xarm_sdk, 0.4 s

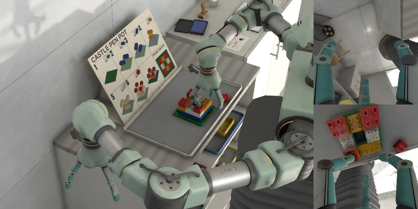R 375 -290 886, -7 -4 -100, -86 -50 8, 68, tips 0 -39 145, 37 22 146, -38 22 146. L 551 330 1058, 0 0 -100, 0 -100 0, 142, tips 0 82 147, 71 -41 147, -71 -41 147. Base. Camera 88 1199 2171, 24 -72 -65, -95 -31 0
right.set_servo_cartesian([375.0, -290.4, 885.7, 175.2, -0.1, -59.6])
right.set_gripper_position(405)
right.move_thumb(0.0, -38.7, 144.7)
right.move_index(37.4, 22.1, 146.0)
right.move_middle(-37.6, 21.7, 146.4)
left.set_servo_cartesian([551.1, 330.1, 1058.1, 179.9, 0.1, 0.0])
left.set_gripper_position(850)
left.move_thumb(0.0, 82.0, 146.6)
left.move_index(71.1, -41.1, 146.5)
left.move_middle(-71.1, -41.0, 146.5)
base.move(0.0, 0.0, 0.0)

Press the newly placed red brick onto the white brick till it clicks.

right.set_servo_cartesian([368.7, -294.2, 893.2, 173.0, 0.2, -59.5])
right.set_gripper_position(456)
right.move_thumb(0.0, -51.6, 148.2)
right.move_index(37.1, 22.1, 146.0)
right.move_middle(-37.9, 22.7, 146.3)
left.set_servo_cartesian([552.1, 329.3, 1058.0, 179.9, 0.1, 0.0])
base.move(0.1, 0.1, 0.0)
